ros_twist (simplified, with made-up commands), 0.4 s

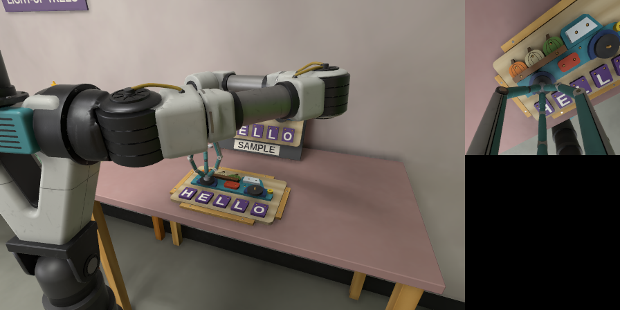R 423 -214 64, 0 0 -100, -97 -26 0, 8, tips 0 -10 199, 8 5 199, -11 6 199. Base. Camera -341 -427 546, 87 14 -47, 15 -99 -1

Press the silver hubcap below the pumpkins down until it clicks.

twist: {linear: {x: 0.001, y: 0.000, z: -0.014}, angular: {x: 0.00, y: 0.00, z: 0.00}}
gripper: {position: 0.000}
thumb: {thumb_x: 0.000, thumb_y: 0.012, thumb_z: 0.000}
index: {index_x: -0.009, index_y: -0.007, index_z: 0.000}
middle: {middle_x: 0.010, middle_y: -0.004, middle_z: 0.000}
cmd_vel: {linear: {x: 0.000, y: 0.000}, angular: {z: 0.000}}
